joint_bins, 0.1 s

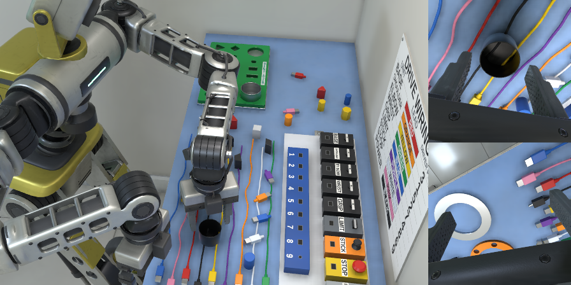R joints 102 72 -92 115 -82 97 -136, 380 -315 982, 0 0 -100, 0 100 0, 110. L joints 82 -9 -82 69 79 -96 23, 422 -120 911, 0 1 -100, 81 58 0, 63. Torso joints 376. Base. Camera 680 -759 1800, -26 68 -69, 93 36 0

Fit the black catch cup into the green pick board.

128 128 128 128 128 128 128 255 125 128 126 127 126 131 127 147 128 128 128 128
